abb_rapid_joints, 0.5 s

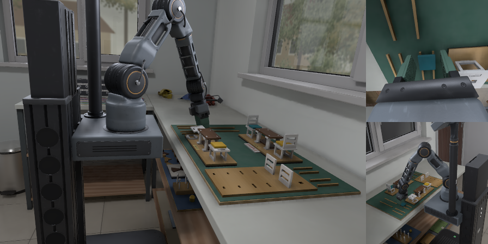R joints -34 29 124 -32 16 58, 414 208 57, 26 1 -96, 10 -99 2, 55. Torso joints 465. Base. Camera 49 -905 372, 23 94 -26, 97 -22 6
MoveAbsJ [-34.2,29.5,124.0,-31.6,15.9,57.9], vmax, fine, tool0;
g_MoveTo 55.1;
Set_torso [465.0];
Set_base [0.0,0.0,0.0];

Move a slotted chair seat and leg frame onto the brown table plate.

MoveAbsJ [-31.9,24.2,127.0,-21.4,18.5,23.5], vmax, fine, tool0;
g_MoveTo 69.8;
Set_base [0.1,0.0,0.0];
